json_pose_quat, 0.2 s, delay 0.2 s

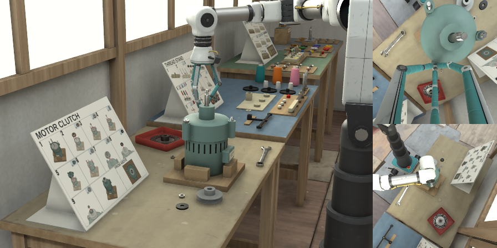R 516 -273 226, 0 0 -100, 94 35 0, 12, tips 0 -12 199, 11 7 199, -11 7 199. Base. Camera 59 1417 696, 28 -91 -29, -96 -29 1
{"arm": {"position": [0.516, -0.273, 0.226], "rotation": [0.001, -0.569, -0.822, 0.000], "gripper": 0.012, "thumb": [0.000, -0.012, 0.199], "index": [0.011, 0.007, 0.199], "middle": [-0.011, 0.007, 0.199]}, "base": [0.000, 0.000, 0.000]}

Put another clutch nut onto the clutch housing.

{"arm": {"position": [0.517, -0.273, 0.221], "rotation": [0.000, -0.568, -0.823, 0.001], "gripper": 0.000, "thumb": [0.000, -0.003, 0.197], "index": [-0.001, -0.001, 0.194], "middle": [0.003, 0.000, 0.194]}}
